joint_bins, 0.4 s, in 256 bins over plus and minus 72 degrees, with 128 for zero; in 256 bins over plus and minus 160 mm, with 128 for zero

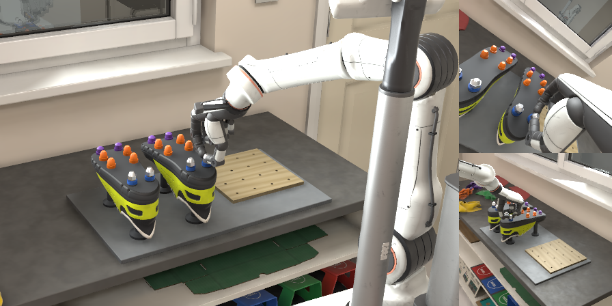R joints -19 -5 120 -30 34 24, 578 158 169, 4 1 -100, 100 3 4, 3, tips 24 49 154, 26 82 157, 9 64 90, -14 61 79, -31 60 72. Torso joints 395. Base. Camera -889 861 981, 80 -41 -44, -44 -89 4

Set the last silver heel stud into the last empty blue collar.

128 128 128 128 128 128 13 126 122 130 127 134 130 128 128 128 128 128 128 128 128 128 128 128 128 128
